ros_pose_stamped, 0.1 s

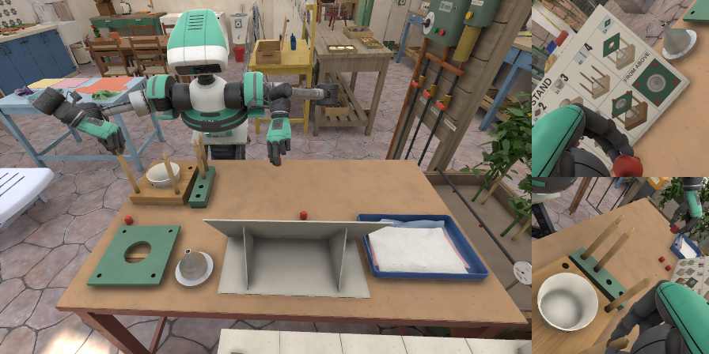R 451 -252 238, 0 1 -100, -17 98 1, 0, tips 15 36 124, 16 56 125, 7 46 63, -10 43 56, -22 42 51. L 466 293 200, 12 12 -99, -97 21 -10, 17, tips 16 -29 125, 24 -60 125, 7 -61 125, -10 -43 56, -22 -42 51. Base. Camera 1163 283 696, -77 -3 -63, -2 100 -3
right_pose: {position: {x: 0.4511, y: -0.2522, z: 0.2378}, orientation: {x: 0.087, y: -0.996, z: -0.003, w: 0.001}}
right_gripper: {position: 0.0000}
right_thumb: {thumb_x: 0.0153, thumb_y: 0.0358, thumb_z: 0.1239}
right_index: {index_x: 0.0161, index_y: 0.0557, index_z: 0.1249}
right_middle: {middle_x: 0.0065, middle_y: 0.0455, middle_z: 0.0626}
right_ring: {ring_x: -0.0102, ring_y: 0.0429, ring_z: 0.0562}
right_little: {little_x: -0.0221, little_y: 0.0419, little_z: 0.0510}
left_pose: {position: {x: 0.4662, y: 0.2932, z: 0.2001}, orientation: {x: -0.629, y: 0.773, z: 0.006, w: 0.085}}
left_gripper: {position: 0.0168}
left_thumb: {thumb_x: 0.0161, thumb_y: -0.0290, thumb_z: 0.1246}
left_index: {index_x: 0.0238, index_y: -0.0603, index_z: 0.1254}
left_middle: {middle_x: 0.0075, middle_y: -0.0615, middle_z: 0.1253}
left_ring: {ring_x: -0.0100, ring_y: -0.0429, ring_z: 0.0555}
left_little: {little_x: -0.0220, little_y: -0.0418, little_z: 0.0506}
base: {forward: 0.0000, left: 0.0000, turn_left: 0.000}

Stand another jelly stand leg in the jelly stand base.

right_pose: {position: {x: 0.4519, y: -0.2536, z: 0.2295}, orientation: {x: 0.087, y: -0.996, z: -0.001, w: 0.003}}
right_thumb: {thumb_x: 0.0172, thumb_y: 0.0501, thumb_z: 0.1190}
right_index: {index_x: 0.0181, index_y: 0.0431, index_z: 0.1200}
right_middle: {middle_x: 0.0065, middle_y: 0.0455, middle_z: 0.0625}
right_ring: {ring_x: -0.0104, ring_y: 0.0430, ring_z: 0.0561}
right_little: {little_x: -0.0218, little_y: 0.0420, little_z: 0.0509}
left_pose: {position: {x: 0.4668, y: 0.2928, z: 0.2001}, orientation: {x: -0.629, y: 0.773, z: 0.006, w: 0.085}}
left_gripper: {position: 0.0021}
left_thumb: {thumb_x: 0.0183, thumb_y: -0.0502, thumb_z: 0.1182}
left_index: {index_x: 0.0217, index_y: -0.0507, index_z: 0.1219}
left_middle: {middle_x: 0.0060, middle_y: -0.0518, middle_z: 0.1208}
left_ring: {ring_x: -0.0101, ring_y: -0.0431, ring_z: 0.0552}
left_little: {little_x: -0.0216, little_y: -0.0418, little_z: 0.0506}
base: {forward: -0.0001, left: 0.0000, turn_left: 0.000}
